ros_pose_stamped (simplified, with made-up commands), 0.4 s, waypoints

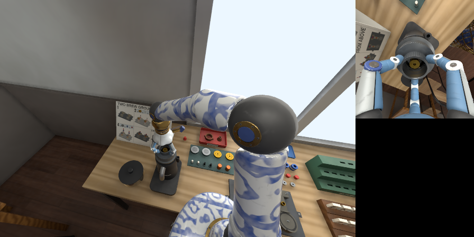R 344 313 273, 1 0 -100, -100 -8 -1, 53, tips 0 -35 146, 30 17 146, -29 17 146. Base. Camera 19 170 845, 68 16 -71, 23 -97 0
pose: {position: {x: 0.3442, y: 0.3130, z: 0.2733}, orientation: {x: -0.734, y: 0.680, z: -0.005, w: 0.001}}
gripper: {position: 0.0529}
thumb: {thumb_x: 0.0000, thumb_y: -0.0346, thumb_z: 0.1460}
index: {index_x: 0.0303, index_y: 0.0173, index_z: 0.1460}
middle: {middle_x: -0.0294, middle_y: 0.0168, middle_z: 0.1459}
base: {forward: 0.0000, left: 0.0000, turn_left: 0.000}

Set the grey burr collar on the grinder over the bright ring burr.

pose: {position: {x: 0.3443, y: 0.3138, z: 0.2645}, orientation: {x: -0.734, y: 0.680, z: -0.005, w: 0.001}}
gripper: {position: 0.0380}
thumb: {thumb_x: 0.0000, thumb_y: -0.0132, thumb_z: 0.1384}
index: {index_x: 0.0041, index_y: 0.0008, index_z: 0.1331}
middle: {middle_x: -0.0042, middle_y: 0.0012, middle_z: 0.1339}
